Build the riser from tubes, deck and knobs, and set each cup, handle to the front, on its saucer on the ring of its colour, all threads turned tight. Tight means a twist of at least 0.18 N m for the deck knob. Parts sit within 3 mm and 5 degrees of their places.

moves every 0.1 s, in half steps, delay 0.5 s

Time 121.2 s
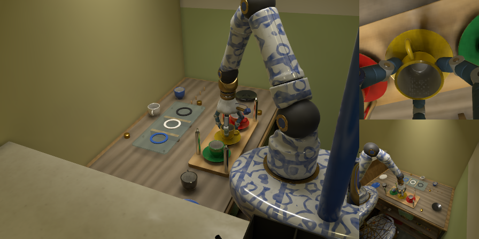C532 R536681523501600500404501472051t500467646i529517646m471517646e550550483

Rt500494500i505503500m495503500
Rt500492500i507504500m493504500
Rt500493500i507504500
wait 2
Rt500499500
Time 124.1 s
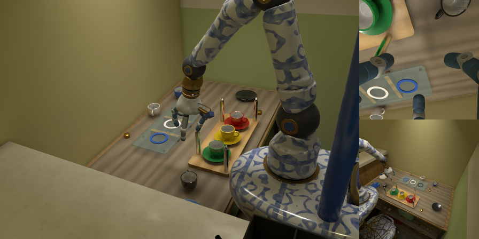C532 R489653484484598510405487471073t500456646i539522647m462522646e549534448

hold
B499499500
R500498500 B496496500
B491491500
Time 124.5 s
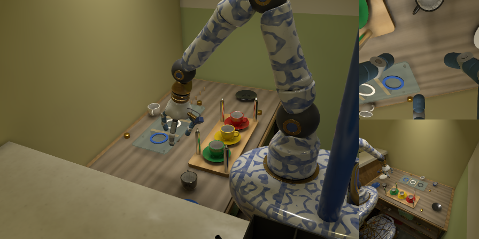C532 R484652480482598510405486471073t500456646i539522647m462522646e547534447

B486487500
B481482500
B477478500
B473475500
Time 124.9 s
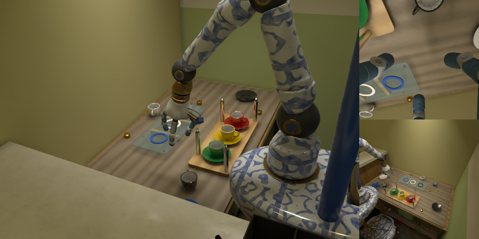C532 R484652480482598510405486471073t500456646i539522647m462522646e548534447

B470472499
B468469499
B465467500
B463466500
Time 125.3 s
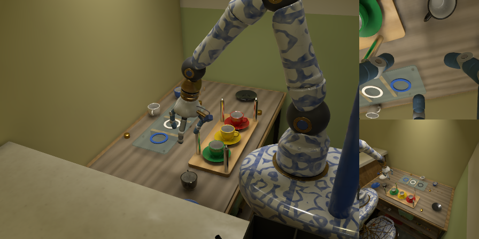C532 R495652483482598510405486471073t500456646i539522647m462522646e559534450

B462464500
B462463500
B462464500
B463465499
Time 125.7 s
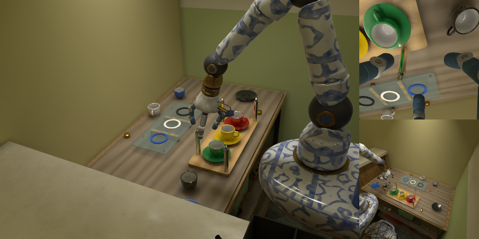C532 R514652488482598510405486471073t500456646i539522647m462522646e577534455

B464466499
B466468500
B469470500
B472473500
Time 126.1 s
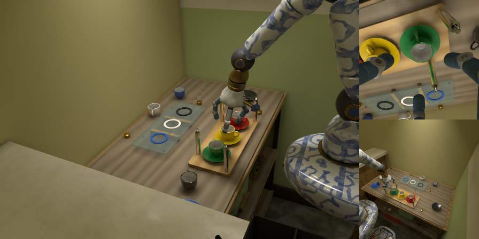C532 R536652495482598510405486472073t500456646i539522647m462522646e599534462

B475477500
B479481500
B484484500
B489489500
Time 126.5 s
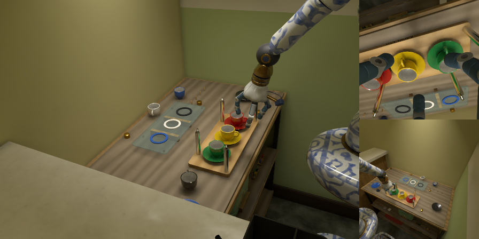C532 R556652500482598510405486472073t500456646i539522647m462522646e619534467

B493494500
hold
hold
hold
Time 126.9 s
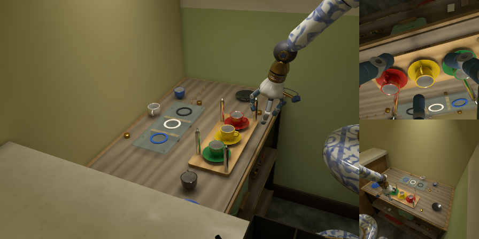C532 R568652503482598510405486472073t500456646i539522647m462522646e632534471

hold
hold
Rt500501501m500500501
Rt500515504i497499503m507496503
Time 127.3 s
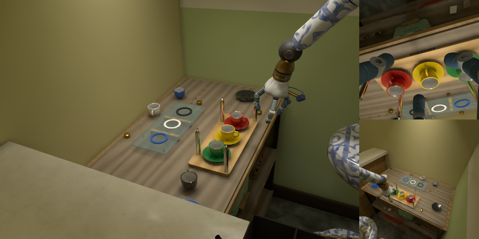C532 R570652504482598510405486472073t500456646i539522647m462522646e634534471

Rt500538503i486495507m511494508
Rt500557495i479492508m514491509
Rt500562482i478492506m515491507
Rt500544481m514491502
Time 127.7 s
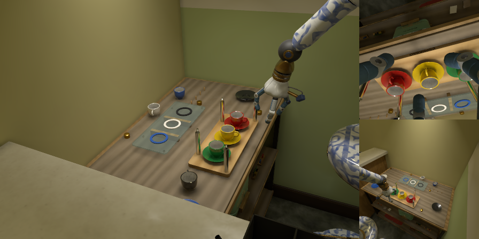C532 R570652504482598510405486472073t500456646i539522647m461522646e634534471

Ri492497500m509495500
Ri493496498m508495499
Rt500498501i493495494m507496495
Rt500485509i495494481m508496482
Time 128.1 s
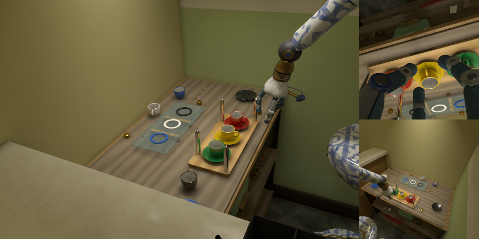C532 R570652504482598510405486472031t500509646i524517656m472516656e634534471

Rt500474514i501496463m503499463
Rt500471514i507500459m496503458
Rt500483508i508504470
Rt500487507i499503483m497505482
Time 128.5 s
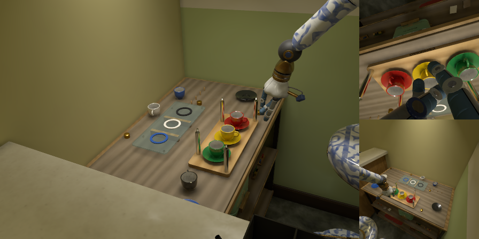C532 R570652504482598510405486472029t500531632i512512654m483509656e634534471

Rt500493502i503502497m497503497
Rt500495501i502501498m498501498
R498500500t500496501
R486502506500504504500t500499500m500500498
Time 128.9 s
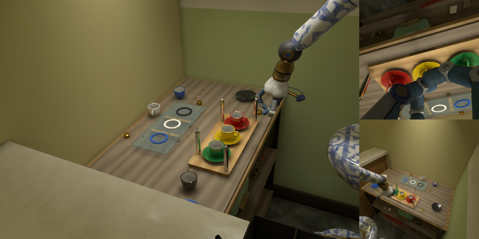C532 R570652504482598510405486472009t500506646i514507614m486507614e634534471

R460508520500510510500
R428516537502520516500
R398526553502528524500
R376536565500534532500
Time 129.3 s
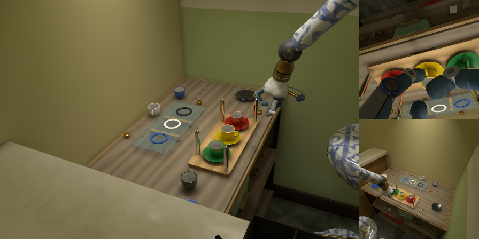C532 R570652504482598510405486472009t500500647i516509609m483509609e634534471

R361544575500538538500
R359552581500542542500
R365558581500542544500
R377560575500538544500
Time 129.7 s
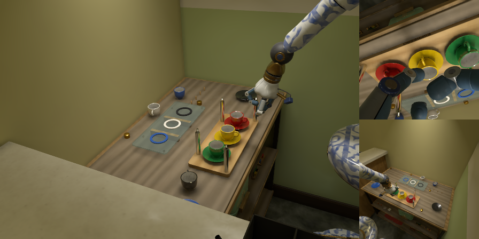C532 R555656511473595514404475485009t500500647i516509608m483510608e624539476

R396556565498534542500e434590536
R418550551498528538500
R438542536498520532500
R460528524500514522500
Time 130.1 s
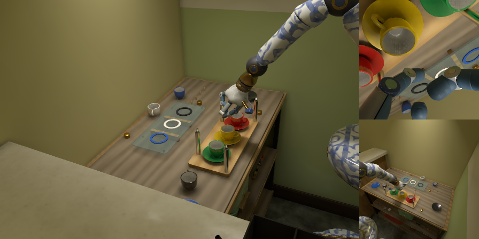C532 R525666529453585524415449512009t500500647i516509608m483510608e604555487

R480514514500508512500
R494504504
hold
hold
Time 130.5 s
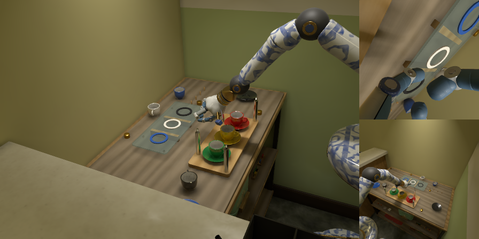C532 R505677540438571533435430530009t500500647i516509608m483510608e592572493

hold
R496522502
R492544504502498502500
R486562508
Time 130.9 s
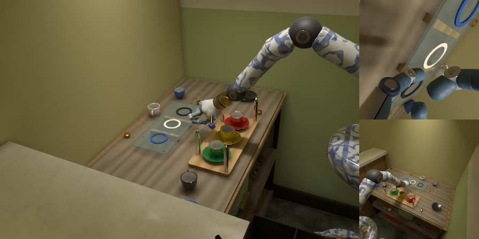C532 R503679542436568535440427532009t500500647i516509608m483510608e591576493

R482566510502500504500
R470548516504500506500
R460526522504500508500
R454508526504500510500
R452502526504500510500
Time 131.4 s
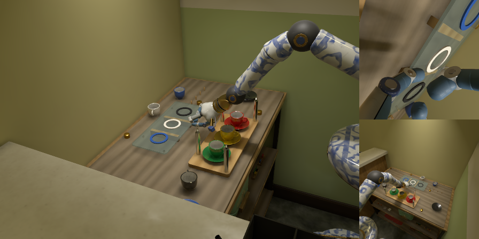C532 R501685543435568535440426531009t500500647i516509608m483510608e588583495

R456500524506500508500
R464500520506500508500
R478498512
hold
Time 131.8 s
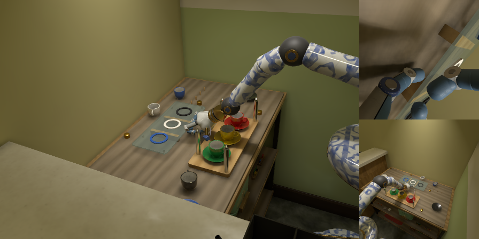C532 R494694546432564537443423529009t500500647i516509608m483510608e584596497

hold
hold
R500486500506500514500
R502472500514500526500
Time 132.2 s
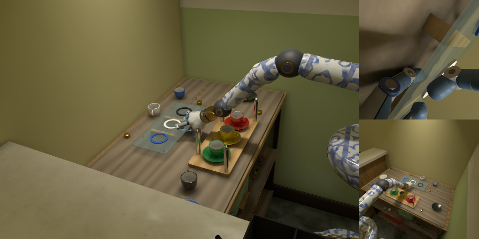C532 R485695551429559539448419527009t500500647i516509608m483510608e583604498

R504466498518500532500
R502460498518500532500e496498492
R502454500514500526500t500505497e498492494
R502446500508500518500t500506497
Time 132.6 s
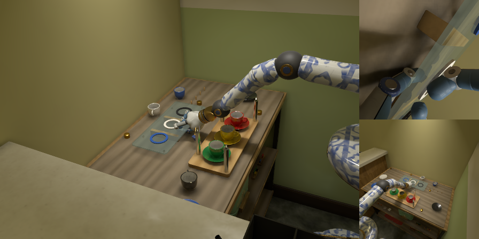C532 R485693551426555540451416525010t500500647i516509608m483510608e583603498

R502430500506500512500
R502414498506500508500t500510495
R508408494506500508500t500511494
R520414488504500508500t500512494
